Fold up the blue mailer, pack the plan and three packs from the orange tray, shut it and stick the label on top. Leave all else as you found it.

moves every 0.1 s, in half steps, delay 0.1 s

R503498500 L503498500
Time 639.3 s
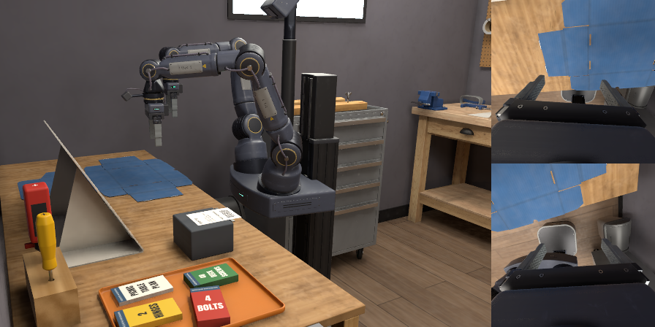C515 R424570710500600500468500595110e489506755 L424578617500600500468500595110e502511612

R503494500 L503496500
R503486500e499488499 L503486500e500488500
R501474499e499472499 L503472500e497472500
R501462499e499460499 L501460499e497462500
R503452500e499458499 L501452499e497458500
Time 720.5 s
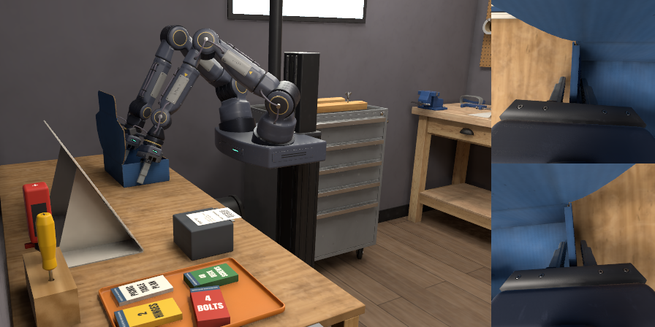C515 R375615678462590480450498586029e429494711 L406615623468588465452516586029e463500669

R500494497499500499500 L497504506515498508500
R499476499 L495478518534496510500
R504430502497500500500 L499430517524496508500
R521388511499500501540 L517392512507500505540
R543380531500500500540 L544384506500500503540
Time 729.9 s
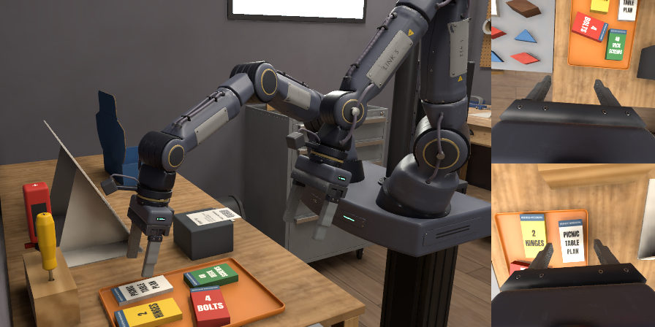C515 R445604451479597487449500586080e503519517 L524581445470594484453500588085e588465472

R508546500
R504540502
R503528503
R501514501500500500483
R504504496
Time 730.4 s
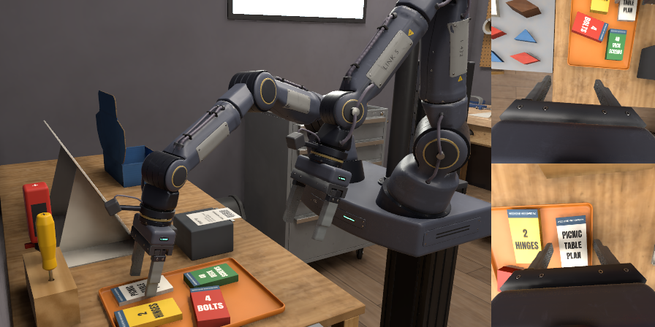C515 R446614451479597488449500586080e502524515 L524581445470594484453500588085e588465472

R509500492
R510498488
R509498489
R506502495
R503504500
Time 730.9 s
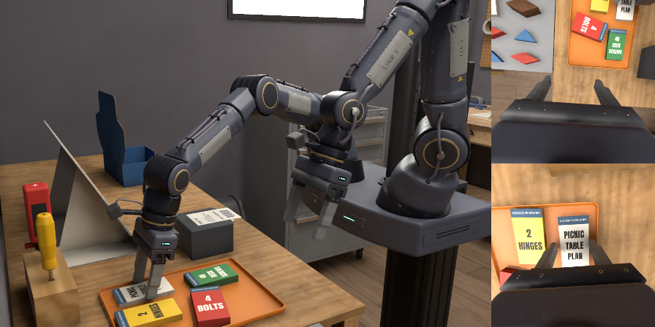C515 R448615449479597488449500586063e503526514 L524581445470594484453500588085e588465472

R501506501
R500506503500500500482
hold
hold
hold
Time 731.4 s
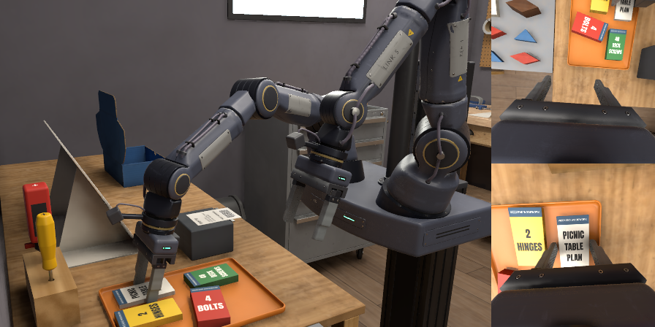C515 R448616448479597488449500586063e503528513 L524581445470594484453500588085e588465472

hold
hold
R501496501
R503486503
R503472503
R501446501
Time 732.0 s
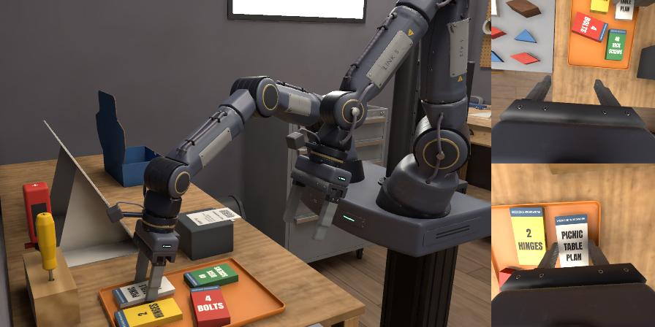C515 R448615448479597488449500586057e503527514 L524581445470594484453500588085e588465472

R501424504
R506408516499502501500
R511398533
R520406557497502503500
R526420582498502504500 L494502505500500500494
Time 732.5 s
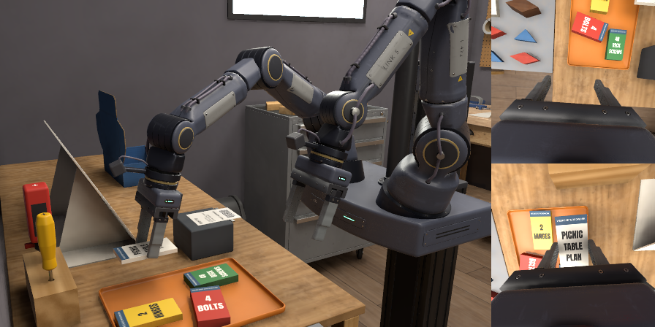C515 R450592453478597487449500586057e506511519 L524581445470594484453500588085e588465472

R534442599500502503500 L458520520502500496500
R535460606500502503500 L421540535505500490500
R535480612 L402552544508500488500
R538494615499502501500 L402552544508500488500
R539498613 L403550543506498489500
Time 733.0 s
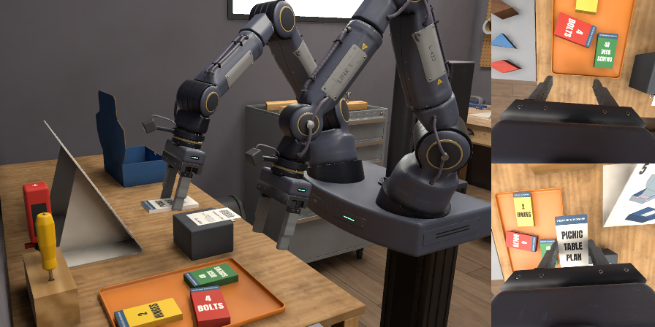C515 R459581480475596485451500587057e514484539 L506590452477597487453500588079e569471475

R541498612500502503500 L403550543507498490500
R541500615500502503500 L401552543507500490500
R542500613500502503500 L408548539507500490500
R539500613500502503500 L444528525
R539498611500502503500 L481508509501500499500
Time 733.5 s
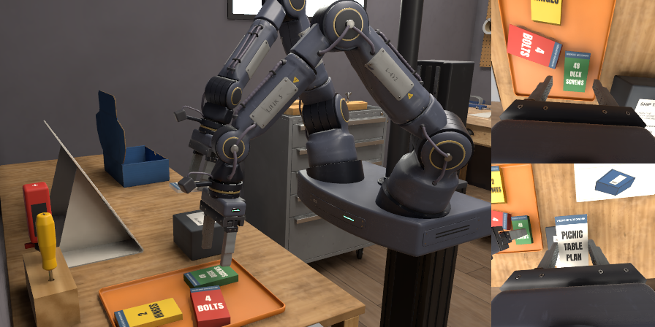C515 R469581511471595484452500588057e523471560 L481604462488599493452500588079e543488479

R541498606499502501500
R536500598499502501500
R523500563501502501500
R510498526
hold
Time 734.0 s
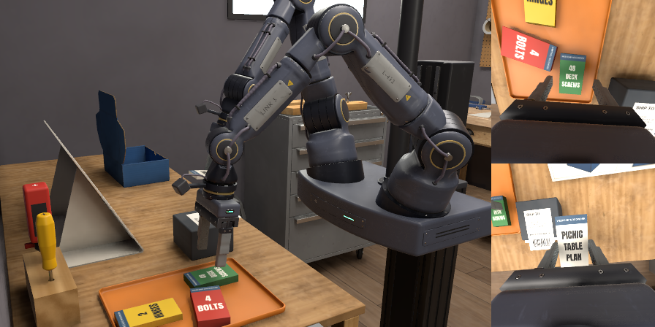C515 R477581535470594484454500589057e532466579 L480604463488599494452500588079e541490479

R501498501
hold
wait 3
R503500497
L503498497
hold
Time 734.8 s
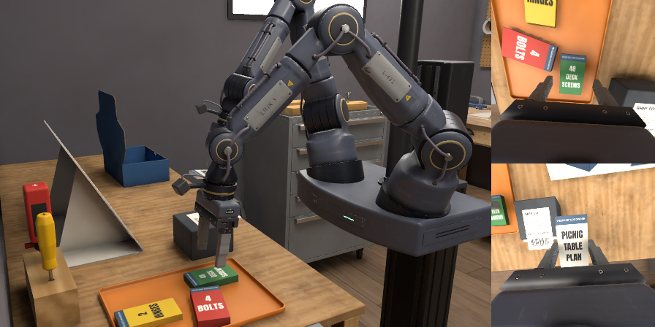C515 R477581535470594484454500589057e532466580 L480604463488599494452500588079e541490479

hold
hold
L500520500500500500497
L499540499
L499546499
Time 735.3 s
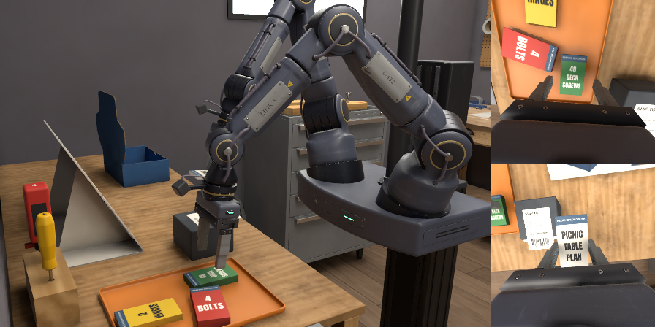C515 R477581535470594484454500589057e532466579 L480606462488599494452500588079e540491479

L500544500
L503534500
L503520500499502501471
L503510500
hold
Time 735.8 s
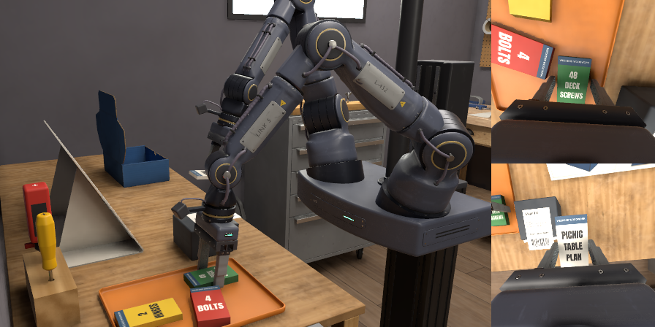C515 R477581535470594484454500589057e532466579 L479616462488599493453500588063e535498478

hold
L500498500
L501488501
L503472500
L501446499
L506422497
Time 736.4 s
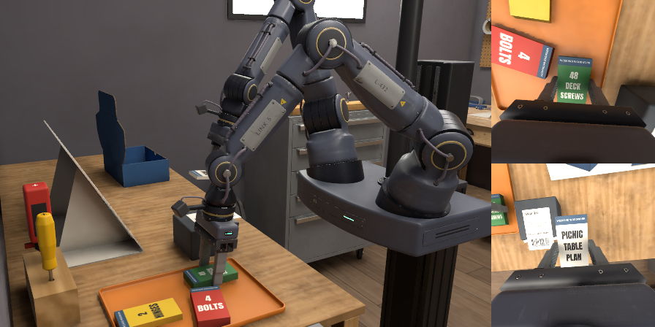C515 R477581535470594484454500589057e532466579 L479614462488599493453500588057e536496479

L526410493498500504500
L550406484495500510500
R504498499 L582424471494500514500
L606448462492500512500
L616460458494500511500
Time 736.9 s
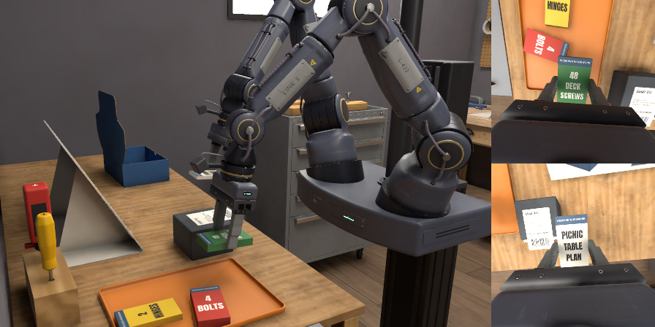C515 R477581535470594484454500589057e532466579 L489592458481598490453500588057e554479478

L616460458494502511500
L615460459494502511500
L600466464494500508500
L566478477497500506500
L529490490
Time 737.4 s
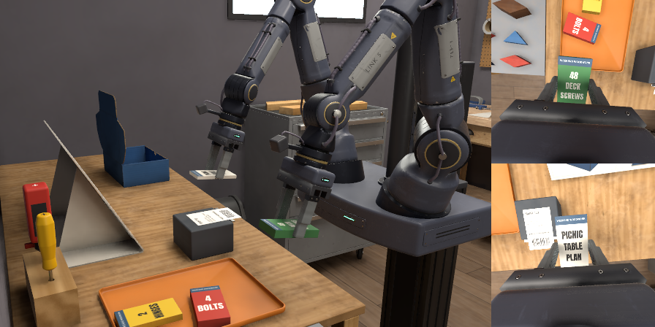C515 R477581535470594484454500589057e532466579 L520582448470594485454500589057e584466473

hold
hold
hold
hold
B500498499
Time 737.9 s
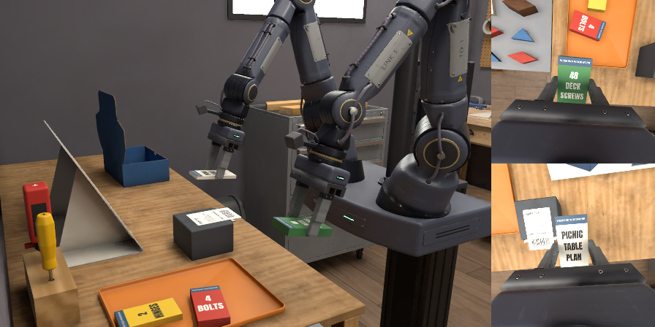C515 R477581535470594484454500589057e532466579 L523581446470594485454500589057e588465472

B501492497
B501484493
B502474490
B503466487
B503459484
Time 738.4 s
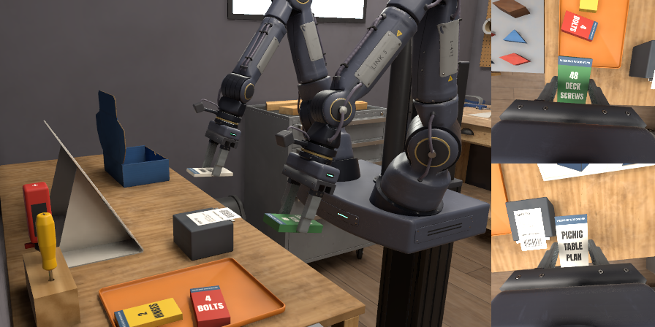C515 R474581542469594485455499589057e529466586 L518581453469594486456499590057e584465478

B503451480
B504445478
B504442476
B504436474
B504433473
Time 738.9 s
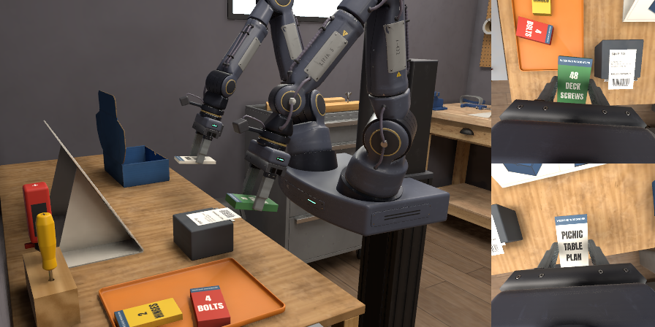C515 R460581575468594487462500593057e519466614 L498581483468594488463500593057e565465502

B504431473
B504432473
B505431472
B505432472
B504435474
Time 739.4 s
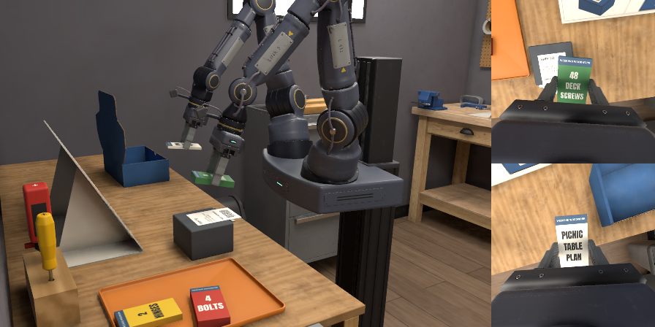C515 R447581621467594491472500596057e509466654 L474581525467594491472500596057e543465538

B503441476
B504444477
B504449480
B503457483
B502464486
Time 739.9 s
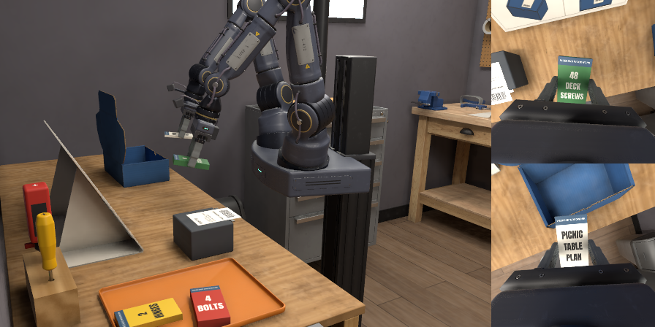C515 R438581663466594493481500598057e503466689 L457581565467594494481500598057e527465570

B502474489
B502482492
B501490496
hold
hold
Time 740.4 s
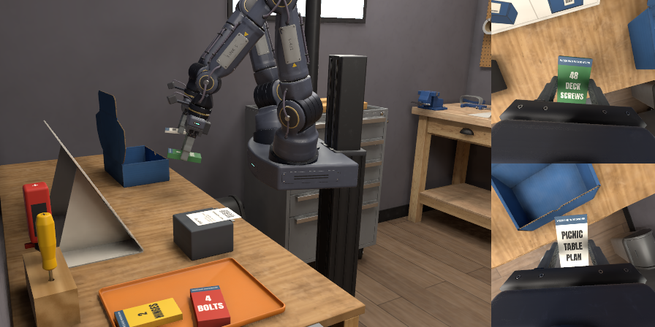C515 R436581680466594495485500599057e502466704 L451581581466594495485500599057e521465584

hold
hold
hold
R453508484500488497500
R402518468503476494500
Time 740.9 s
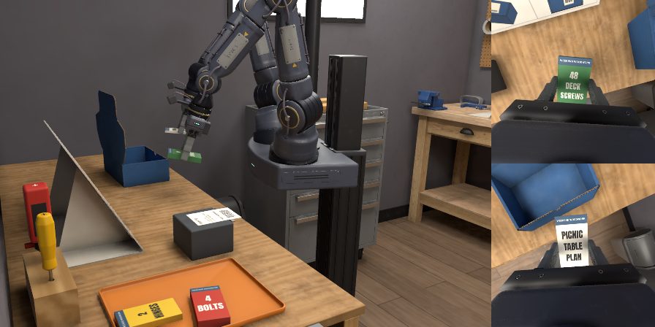C515 R436581679466594495485500599057e502466704 L451581581466594495485500599057e521465584

R384524463503472492500
R387520463502472493500
R390520463500470494500
R392528463500472494500
R408556468502478496500
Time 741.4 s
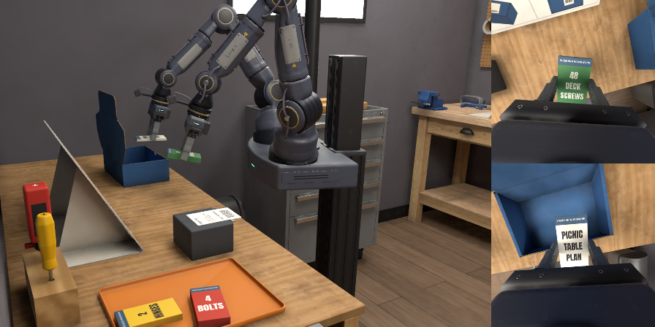C515 R407587670475596490460500592057e476478699 L451581581466594495485500599057e521465584

R430586475501484499500
R460608483500492500500
R485608492
R497576497
R501540499
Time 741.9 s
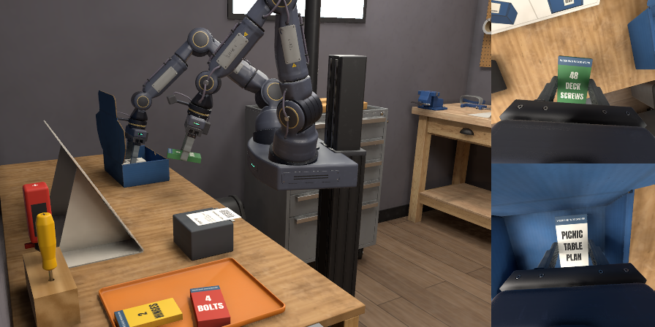C515 R390611664480597488450501586057e455499694 L451581581466594495485500599057e522465584

R501514501
R501504501
R501500501
hold
hold
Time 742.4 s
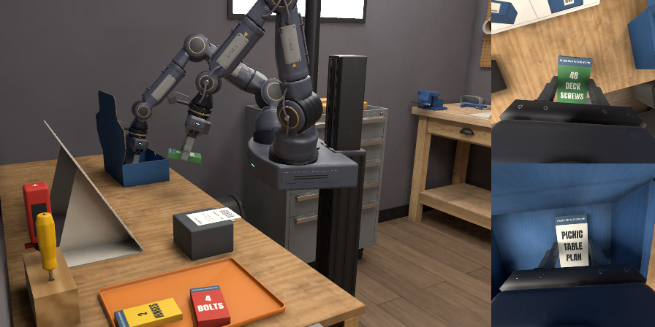C515 R390616664479597488450500586057e453503693 L451581581466594495485500599057e521465584

hold
hold
R501498501
hold
hold
R503498500
hold
R503498500500500500513
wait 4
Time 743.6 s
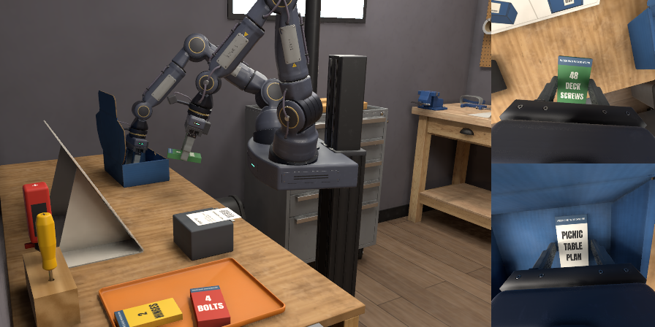C515 R390616664479597488450500586070e453503693 L451581581466594495485500599057e521465584

hold
L498498507
L474502540500494497500
R501490501 L447508576502486493500
R500446503 L433510595503484492500
R503398503500500500515 L434510596505486493500
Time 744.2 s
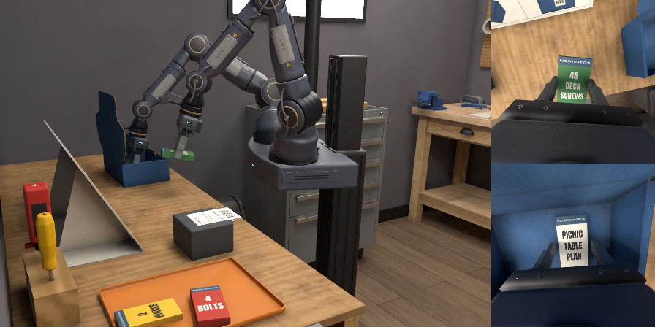C515 R390614664479597488450500586070e453503693 L443582592470595494478500598057e514466592

R521380511500502500500 L437508594503486494500
R543392523501506501500 L435508592503486494500
R569424542498514504500 L434510594505486493500
R594456560497520506500 L434510594503484492500
R606474571498524504500 L434510594503484492500
